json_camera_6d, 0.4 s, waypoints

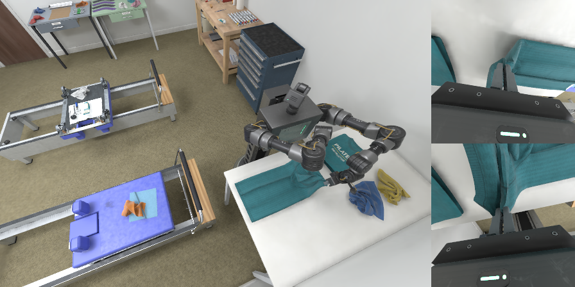R 626 69 1253, -1 44 90, -94 30 -15, 4. L 703 249 1136, -11 41 90, -94 26 -23, 4. Base. Camera 2081, -2 -54 -84
{"right": {"position": [0.626, 0.069, 1.253], "rotation": [0.334, 0.849, -0.409, -0.943, 0.298, -0.151], "gripper": 0.004}, "left": {"position": [0.703, 0.249, 1.136], "rotation": [0.326, 0.874, -0.361, -0.939, 0.256, -0.228], "gripper": 0.004}, "base": [0.000, 0.000, 0.000]}

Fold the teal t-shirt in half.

{"right": {"position": [0.628, 0.068, 1.255], "rotation": [0.345, 0.846, -0.408, -0.939, 0.307, -0.157], "gripper": 0.003}, "left": {"position": [0.708, 0.246, 1.139], "rotation": [0.332, 0.872, -0.360, -0.937, 0.261, -0.231], "gripper": 0.004}, "base": [0.000, 0.000, 0.000]}
